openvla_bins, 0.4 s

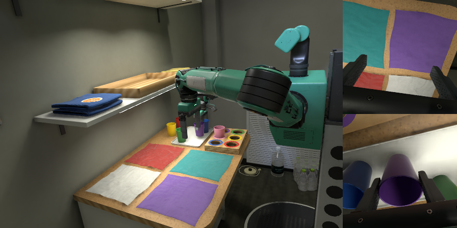R 178 79 1453, -5 93 37, -51 30 -81, 63. L 82 64 923, 10 95 30, -51 31 -80, 110. Base. Camera 601, -10 -95 -30

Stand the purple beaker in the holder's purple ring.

141 99 118 129 128 127 140 128 128 128 128 128 128 255 128 128 128
